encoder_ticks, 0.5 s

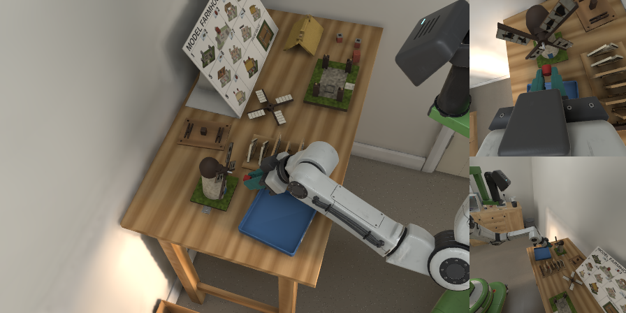R joints -105 39 88 105 -26 -59 -11, 784 302 945, 66 29 -70, 31 -95 -10, 17. Torso joints 557. Camera 346 726 1983, 42 -36 -83, -74 -67 -8
851,2491,3049,3246,1749,1375,1920,17,557

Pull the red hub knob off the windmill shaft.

920,2646,3136,3194,1779,1412,2124,0,557
